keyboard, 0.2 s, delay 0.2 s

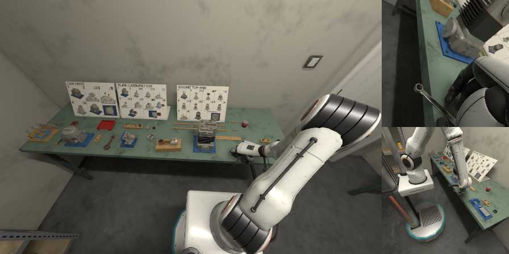R 338 834 416, -2 100 9, -82 -6 57, 15, tips 24 40 154, 25 90 157, 9 62 105, -14 58 93, -31 56 84. Base. Head 3 49. Camera 1632, 0 76 65, 100 0 0

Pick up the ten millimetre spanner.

> d3 s3 x2 thumb 0 1 1
